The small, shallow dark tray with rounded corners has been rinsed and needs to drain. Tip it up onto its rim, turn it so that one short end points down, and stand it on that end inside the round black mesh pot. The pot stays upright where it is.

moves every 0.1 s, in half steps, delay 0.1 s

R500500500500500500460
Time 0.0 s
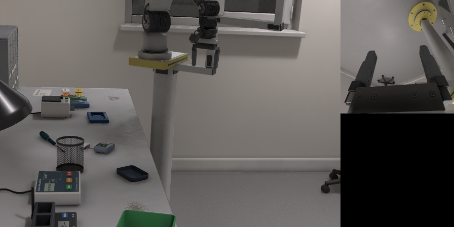C516 R538591737500600500407500538068

R492508491500496500460
R480520477497490499462
R464536461496484500500
R452548447496476500500
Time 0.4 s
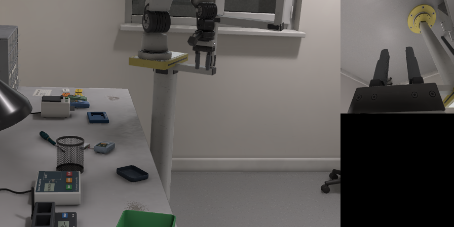C516 R535594734500600499406501533026

R444554438495472498500
R443556436495472498500
R443558436493472499500
R440558435493472499500
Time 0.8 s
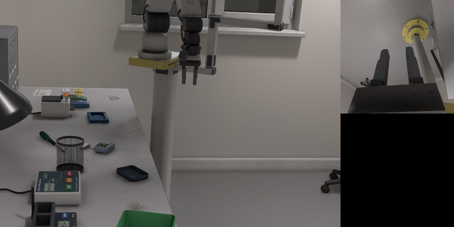C516 R524606721502600496401502514026

R440558435493470499500
R442558434493470499500
R443558436493472499500
R441558437494472501500
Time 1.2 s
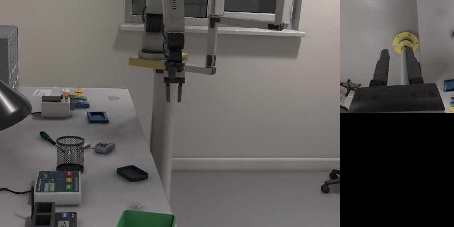C516 R511618707504600491400503493026

R441558437494470501500
R443556436495470498500
R442556434495472498500
R442558434493472499500
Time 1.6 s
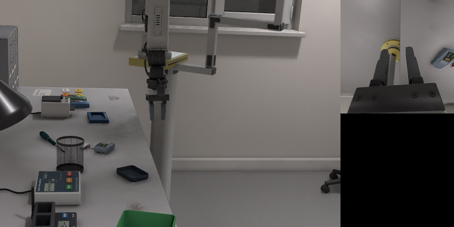C516 R499631693507599488404503472026

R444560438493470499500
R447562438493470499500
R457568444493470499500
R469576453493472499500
